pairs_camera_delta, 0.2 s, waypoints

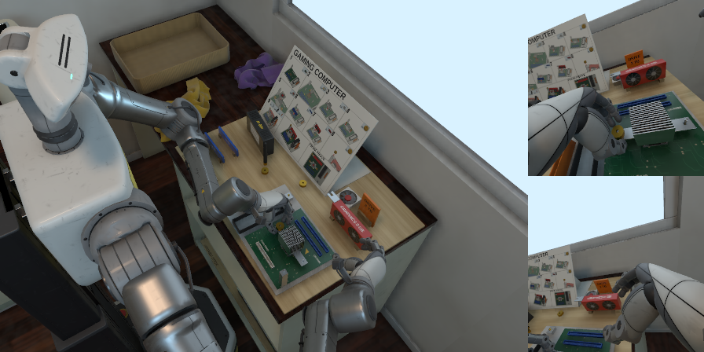R 216 185 1052, -29 -17 94, 93 -30 23, 63, tips 12 11 134, 25 90 135, 7 90 135, -11 43 71. L 46 143 1234, 19 73 65, -70 57 -44, 32, tips 15 -27 134, 25 -75 135, 7 -75 135, -11 -44 71. Base. Camera 1133, 0 -61 -79

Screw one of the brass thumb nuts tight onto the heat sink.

R: position x=+0 y=+0 z=+0 grip=-1 thumb thumb_x=+0 thumb_y=+0 thumb_z=+0 index index_x=+0 index_y=+0 index_z=+0 middle middle_x=+0 middle_y=+0 middle_z=+0 ring ring_x=+0 ring_y=+0 ring_z=+0 | L: position x=-1 y=+0 z=+3 rotation rx=+0.5 ry=-0.1 rz=+0.0 grip=-9 thumb thumb_x=+1 thumb_y=-5 thumb_z=+0 index index_x=+0 index_y=+3 index_z=+0 middle middle_x=+0 middle_y=+5 middle_z=+0 ring ring_x=+0 ring_y=+0 ring_z=+0 | base forward=+0 left=+0 turn_left=+0.0
